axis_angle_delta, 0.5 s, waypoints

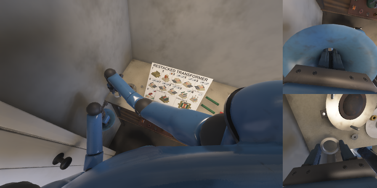R 610 27 68, 0 0 -100, -64 -77 0, 57. L 400 145 53, 0 0 -100, -65 -76 0, 13. Base. Head -17 57. Camera 97 -21 798, 52 -16 -84, -30 -96 0

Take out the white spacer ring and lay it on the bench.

right position: 0.1 0.0 -4.9; rotation: 0.59 -0.80 0.06 0.2; gripper: 5.5
left position: 0.0 0.0 0.0; gripper: 1.8
base: 0.0 0.0 0.0
